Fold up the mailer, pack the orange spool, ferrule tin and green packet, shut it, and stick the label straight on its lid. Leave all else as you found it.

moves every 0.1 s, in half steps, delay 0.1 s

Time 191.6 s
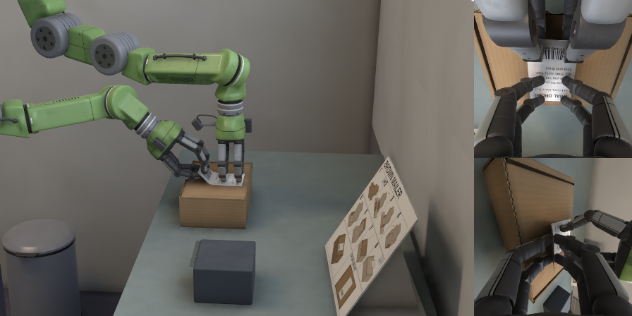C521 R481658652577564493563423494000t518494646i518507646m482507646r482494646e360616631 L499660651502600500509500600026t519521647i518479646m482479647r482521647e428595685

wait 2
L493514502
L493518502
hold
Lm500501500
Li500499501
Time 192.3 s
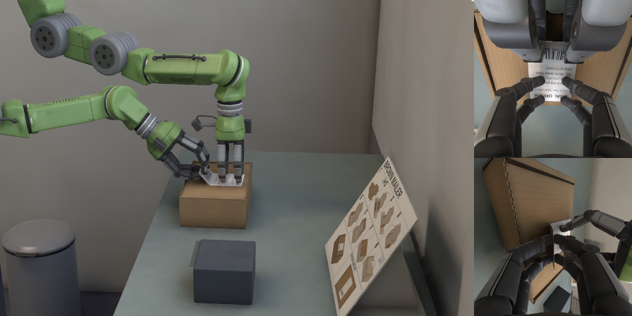C521 R481658652577563494563423494000t518493646i518507646m482506646r482493646e360616631 L499660651502600499509500600026t519521646i518479646m482479647r482521646e428595685

hold
R498500499500500500500
Lr500499500
R498498499
hold
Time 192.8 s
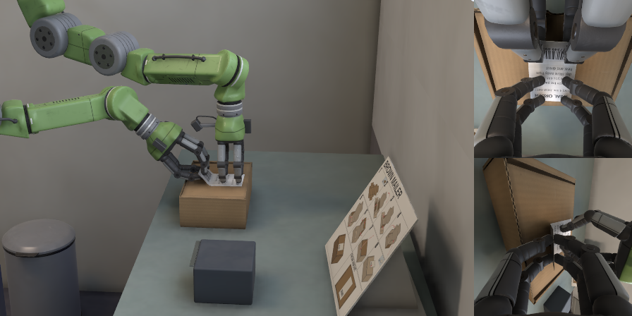C521 R481659652577564494563423494000t518494646i518507646m482506646r482494646e360616631 L499660651503600499509500600026t518521646i518480646m482479646r482522646e428595685

Li500498501
R498500499
hold
Lt500499501
hold
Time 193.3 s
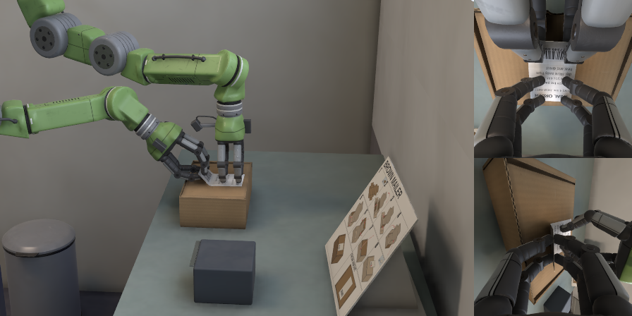C521 R481659652577563494563423494000t518494646i518507646m482506646r482494646e360616631 L499660651503600499509500600026t518521646i518480646m482479646r482521646e428595685

hold
Li500498501
hold
Lr500499501
Ri500496498m500494497r500505498
R498494499t500502499i500498499m500498499r500502499 Li500497501
R498490499t500499500i500501500m500501500r500499500
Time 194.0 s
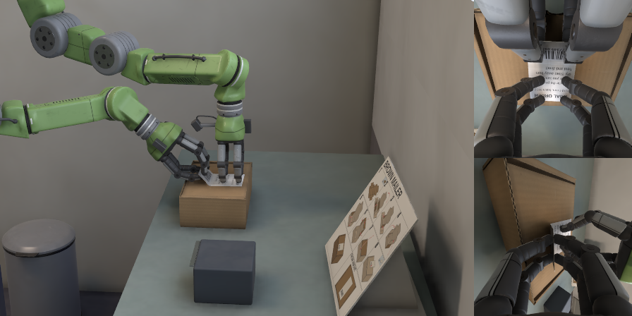C521 R481659652577563493563423494000t518494646i518507646m482507646r482494646e360616631 L499660651503600500509500600025t518520647i518479647m482479647r482521647e428595685

R498488499501500498500t500499500i500501500r500499500 Lt500501500
Rt500499499i500502500m500502500r500499499
R496494501t500499499i500503500m500503500r500499499
Rt500497499i500505500m500505500r500497499
Rt500491499i500511500m500511500r500491499 Lt500501500
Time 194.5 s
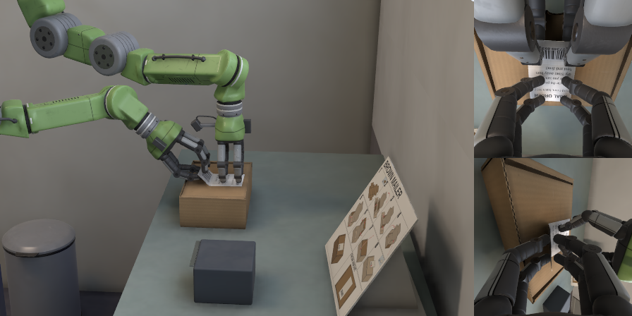C521 R481658652577563493563422494005t518489647i518509646m482509646r482488647e360616631 L499660651503600500509500600026t518521647i518479647m482479647r482521647e428595685

Rt500484499i500515501m500515501r500484499
Rt501479499i500518501m500518501r500479498
Rt501480498i500514501m500514501r500479498
Rt501485498i500509500m500509500r500481498
Rt500492500r500484498
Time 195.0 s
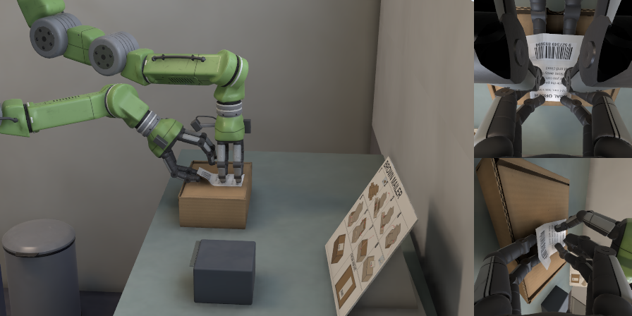C521 R482656652578562494562422494047t519467645i518529647m482529647r482471646e360616632 L499660651503600500509500600026t518521647i518479646m482479646r482521647e427595685

Rt500492501i500499499m500499499r500489499 Lt500501500r500500501
Rt500502502i500491499m500491499r500504500
Rt500509501i500483496m500483496r500514498
Rt500515499i500477493m500477493r500522495
Rt500507499i500487496m500488496r500511497
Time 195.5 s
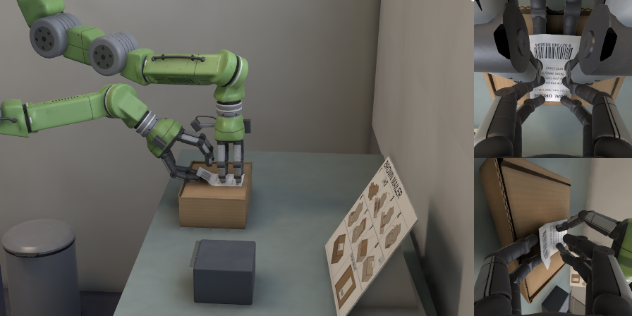C521 R481657652578563494562422494032t519472645i518520644m482519644r482478645e360616631 L499660651503600500509500600026t518521647i518479646m482479646r482521647e428595685

Rt500498502i500512504m500512504r500491503
R498496499t500490502i500521505m500522505r500480503
Rm500518504r500478503
R498502499i500509501r500481502
Rr500483501
